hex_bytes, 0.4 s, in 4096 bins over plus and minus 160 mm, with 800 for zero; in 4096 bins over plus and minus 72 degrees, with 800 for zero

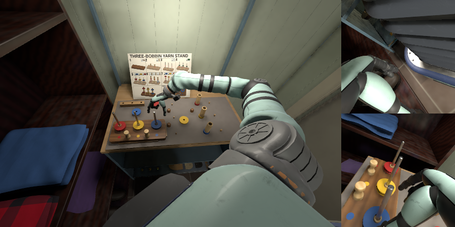R -55 464 382, -7 94 -35, -98 0 19, 50, tips 13 -3 105, 12 82 105, 6 36 62. L -211 967 -209, 4 96 -28, 13 -28 -95, 81, tips 13 10 103, 18 -89 104, 3 -90 105. Base. Head -36 48. Camera 1433, 3 77 63, 100 -4 0

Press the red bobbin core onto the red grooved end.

5235346807C376D8BA610800800800800800800800800800800800800800800800000800800800800800800800800800800800800800800
